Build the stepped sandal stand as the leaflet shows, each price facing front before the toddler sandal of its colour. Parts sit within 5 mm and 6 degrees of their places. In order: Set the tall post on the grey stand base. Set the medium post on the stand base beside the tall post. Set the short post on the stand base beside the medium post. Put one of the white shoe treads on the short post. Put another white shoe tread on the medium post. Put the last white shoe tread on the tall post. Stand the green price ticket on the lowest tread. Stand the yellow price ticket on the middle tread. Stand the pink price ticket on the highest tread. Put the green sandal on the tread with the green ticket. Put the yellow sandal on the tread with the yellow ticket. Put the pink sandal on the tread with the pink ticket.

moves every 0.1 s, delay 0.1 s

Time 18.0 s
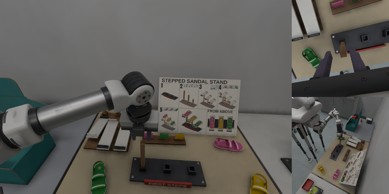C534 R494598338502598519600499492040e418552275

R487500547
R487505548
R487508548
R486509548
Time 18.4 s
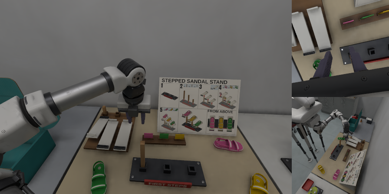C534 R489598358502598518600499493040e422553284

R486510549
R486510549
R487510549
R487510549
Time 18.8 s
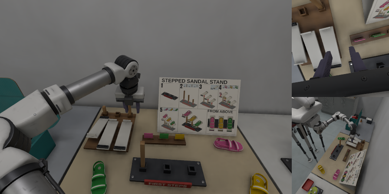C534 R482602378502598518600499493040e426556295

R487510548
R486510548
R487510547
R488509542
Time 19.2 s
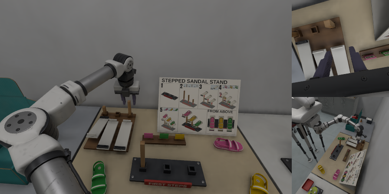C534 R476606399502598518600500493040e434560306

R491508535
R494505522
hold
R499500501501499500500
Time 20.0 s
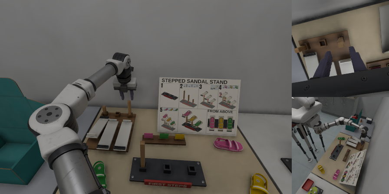C534 R473608411502598519600500493040e442563315

R502525507
R502528507
R501525505
R501518504501500500500
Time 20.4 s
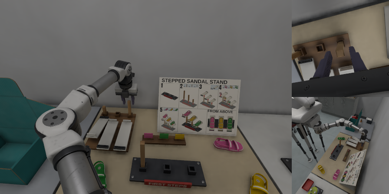C534 R474619414502598520600500492040e443568317

R501510502
hold
hold
R500500500500500500460
hold
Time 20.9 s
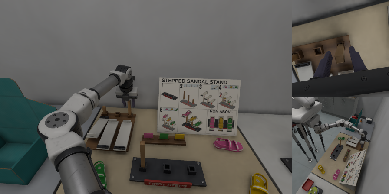C534 R474623415502598520600500492040e443570317

hold
hold
hold
hold
hold
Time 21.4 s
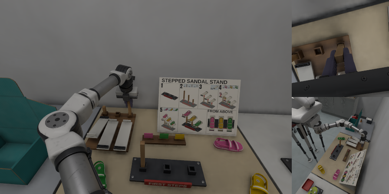C534 R474623415502598520600500492015e443570317

R500491500
R500480500
R503472494
R507470486
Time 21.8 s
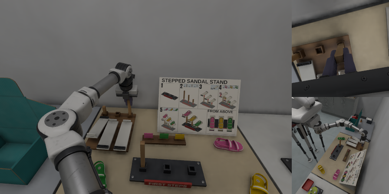C534 R474619415502598520600500492015e443568317

R513474475
R520481463e483490482
R524489456
R525494454
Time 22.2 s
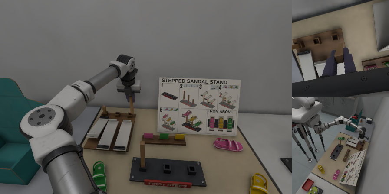C534 R480608404501598521600500493015e439562312

R526497453
R526499453
R526500454
R526499454499500500500
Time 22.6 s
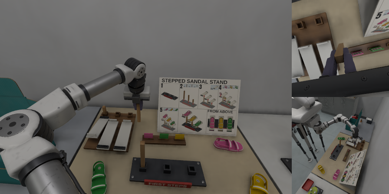C534 R491606385502598521600500493015e432559303

R526499454
R525499454
R525499453
R526499453
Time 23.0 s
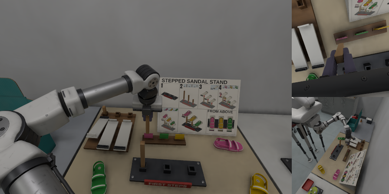C534 R502606365501598521600500492015e429555298

R526500454
R526502454499500500500e503494501
R524507456
R522513460
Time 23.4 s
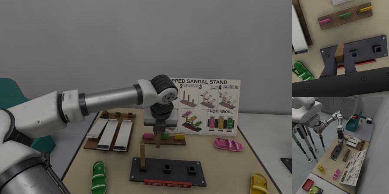C534 R513606345501598521600500493015e429551296

R516517471
R509520483
R504515493
R502507498
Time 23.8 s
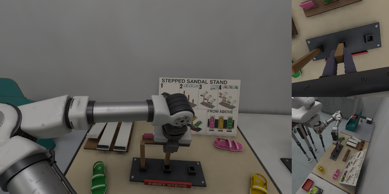C534 R520614332501598520600500492015e431551299

hold
hold
R500502501500499500500
R501506502
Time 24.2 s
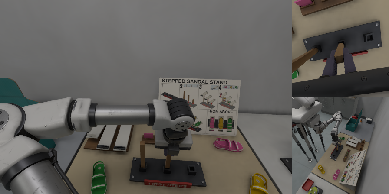C534 R521614332502598520600500492015e432551299

R501508502501499500500
R500508501
R499509500
R500510500
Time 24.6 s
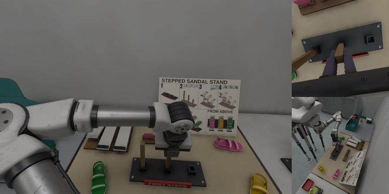C534 R521617332501598521600500494015e432552300

R500510500
R500509500
R500507500
R500506500
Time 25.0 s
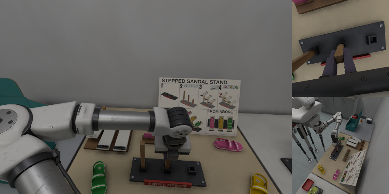C534 R521622332501598521600500494015e432553301

hold
hold
R500501500500500500525
hold
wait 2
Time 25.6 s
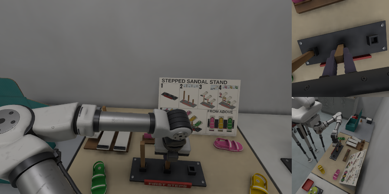C534 R521623332501598521600500494015e432554301

hold
hold
R500498500
R500488500
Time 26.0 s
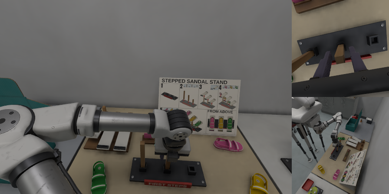C534 R521623332501598521600500494040e432554301

R500476501
R498470502
R494470506
R483476516
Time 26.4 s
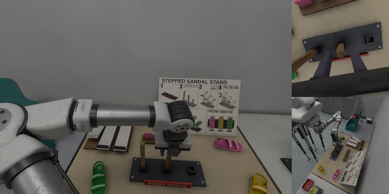C534 R521615332501598521600500494040e432550299

R472484527
R465494533
R463501535500501500500
R462505536
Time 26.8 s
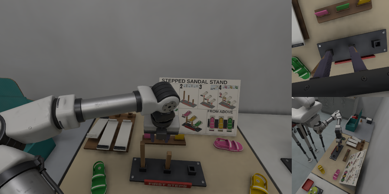C534 R510607343502598521600500494040e427552292

R462507536500500500500
R463508536
R463508536
R463508536
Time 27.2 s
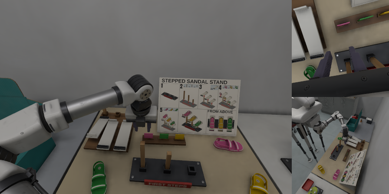C534 R493610358502598520600499493040e422558289

R462507536
R462507536e499514505
R463508536500500500500
R463508537
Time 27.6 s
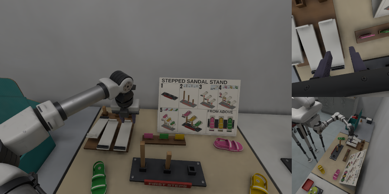C534 R476613374502598520600500493040e421563289

R463508537
R463507536
R462507536
R463508537
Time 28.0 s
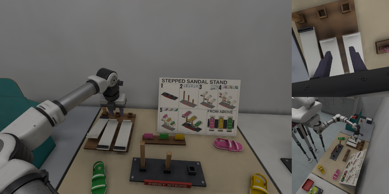C534 R460617389502598519600499493040e423568295

R463509537
R464509536501501500500
R466511534
R473513528
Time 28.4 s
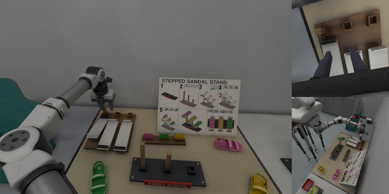C534 R443621404502598519600499493040e429571304

R481513520
R491508511
R498503504
R500500501
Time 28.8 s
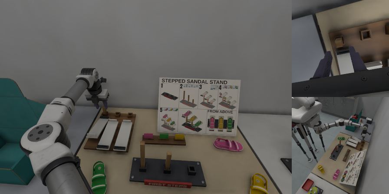C534 R434626413502598519600499492040e435575311

hold
R500499500
R500495500e500495500
R500487500e500488500
R500479500e500481500
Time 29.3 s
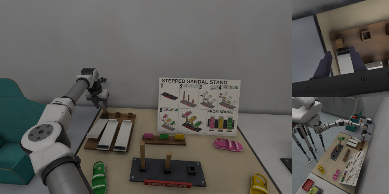C534 R434626413502598520600500492040e435575311

R500474500e501477501
R500477500e501479501
R501483500e500484501
R501483500e500482501
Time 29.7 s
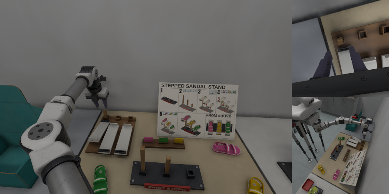C534 R434623413502598520600500492040e436573311

R500483500e500482500
R500484500e500484501
R500486500e500485501
R500491500e499487500
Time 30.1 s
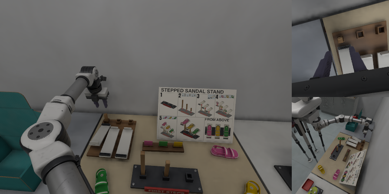C534 R434624413502598520600500492040e436574311

R500497500
hold
hold
hold
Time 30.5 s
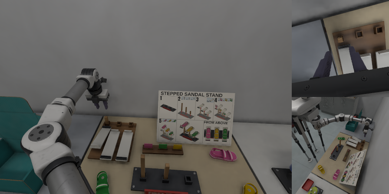C534 R434626413502598520600500492040e435575311

hold
R500507502
R501517504
R501524503
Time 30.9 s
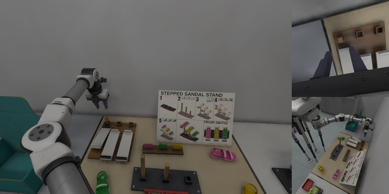C534 R434627413502598520600500492040e436575312

R501526501500499500500
R500523500
R500519500
R500511500
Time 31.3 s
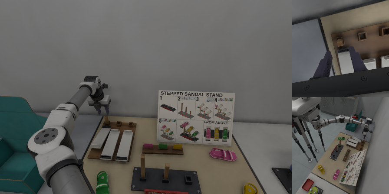C534 R434637414502598520600500493040e436580312

hold
hold
R501510502500501500500
R501522505500502500500
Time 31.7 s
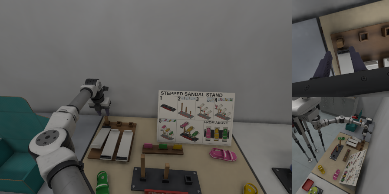C534 R434640414502598520600500493040e436582312

R501529506
R500529506
R501525505
R501518504
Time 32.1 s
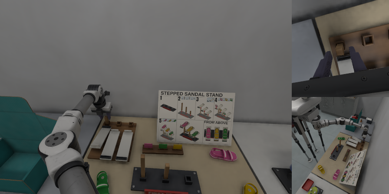C534 R435651416502598519600500491040e439587315

R500509502
hold
hold
hold
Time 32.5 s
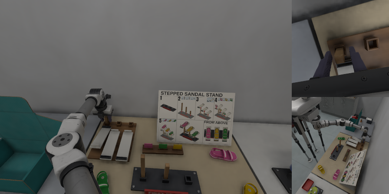C534 R435656417502598519600500491040e441590316

hold
R500500500500500500460
hold
hold
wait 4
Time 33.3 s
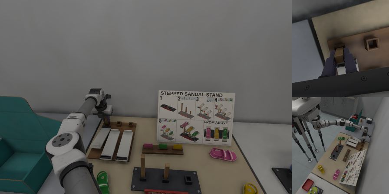C534 R435656417502598519600500491016e440590316

hold
R500493500
R500482500
R502471498
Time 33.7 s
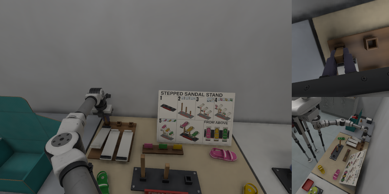C534 R435654417502598519600500491015e440589316

R507466494
R517468486
R529474476
R537482470
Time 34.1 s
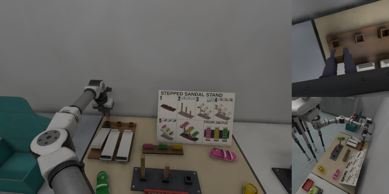C534 R440640413501598520600500492015e436582312

R540490467
R542497466
R542500466
R542501467e491500488
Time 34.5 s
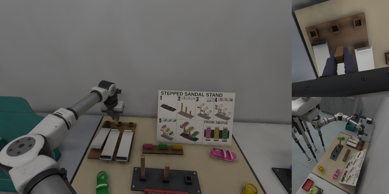C534 R458636399502598520600500491015e428578303

R542501467
R542502467500499500500
R542502466
R542501466
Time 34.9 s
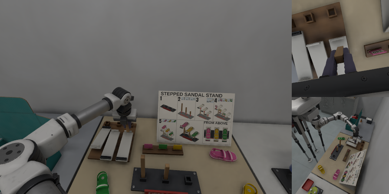C534 R476638385501598521600500492015e424577298

R542500467
R542501467
R541501467
R541501467
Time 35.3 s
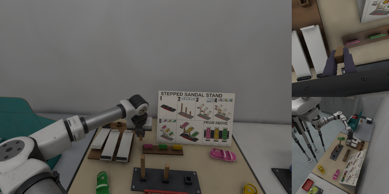C534 R494638371501598521600500492015e425576299

R541500467
R541501467
R542501467
R542501467
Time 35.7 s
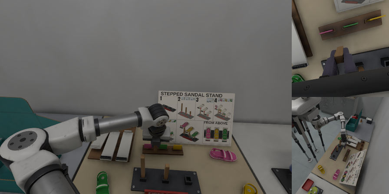C534 R512638356502598521600500492015e429574304

R541501467
R541502467
R541503467500499500500
R539507469
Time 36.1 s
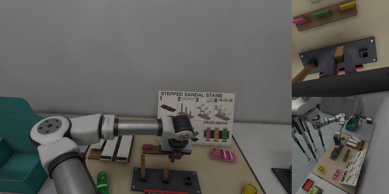C534 R531639342502598521600500493015e439573314

R536513471
R529517477
R517520486
R507517494
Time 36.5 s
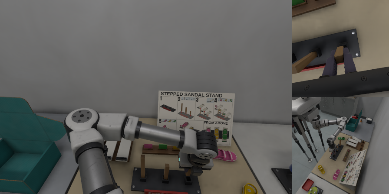C534 R545645331501598521600500493015e453575325

R502509498
hold
hold
hold
R500502501499500500500
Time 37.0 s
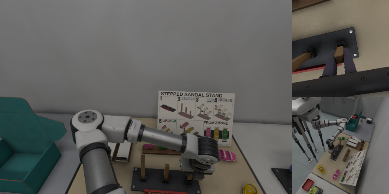C534 R546649330502598521600500493015e456577327

R500505501499500501500
R500507501499500501500
R501508501e501508501
R501509500
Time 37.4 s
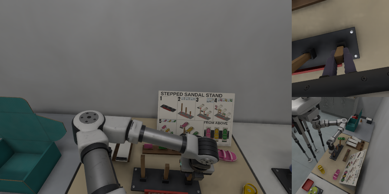C534 R546651330501598520600501493015e456578327

R500510500
R500510500
R500509500
R500507500
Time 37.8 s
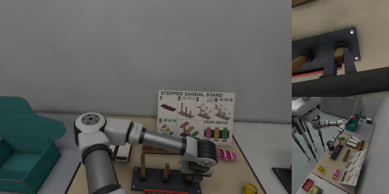C534 R546654330501598520600501493015e457581327

R500506500
hold
R500501500
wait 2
R500501500500500500540
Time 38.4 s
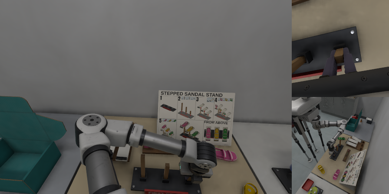C534 R546656330501598520600501493015e457582328

R500501500500500500540
R500501500500500500540
R500501500500500500540
R500500500500500500536
hold
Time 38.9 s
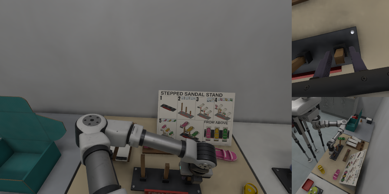C534 R546656330501598520600501493048e457582327

hold
hold
R500493500
R500480500
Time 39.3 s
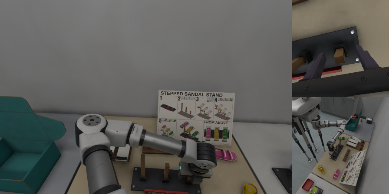C534 R546656330501598520600501493069e457582327

R499470500
R498466500
R494463504499500500500
R486458510498501501500
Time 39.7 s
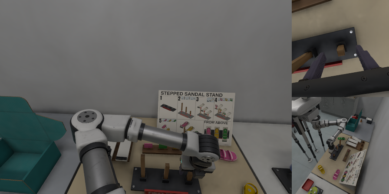C534 R546645330501598520600500493069e456576327

R476461516498501500500
R466470522498500500500
R459481527497500500500
R455491530
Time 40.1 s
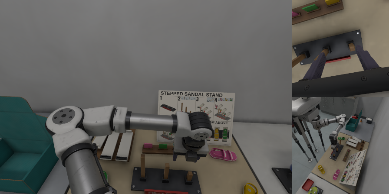C534 R536629337501599517600500492069e445569319

R454497531498500500500
R454499531498500500500
R454501531498501501500e480510479
R455501530498501501500e484509482
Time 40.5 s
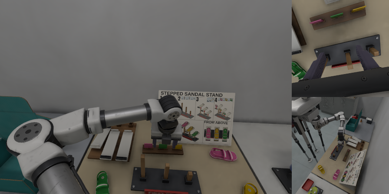C534 R516626350501599513600500492069e432570306

R455501530498500500500
R454500531498500500500
R454500531498500500500
R454501531498500500500
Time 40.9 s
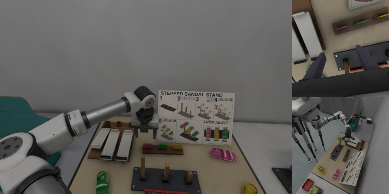C534 R495627363501600510600500491069e426573299

R454501531498500501500
R454500531498501501500
R454500531
R454501531499500500500
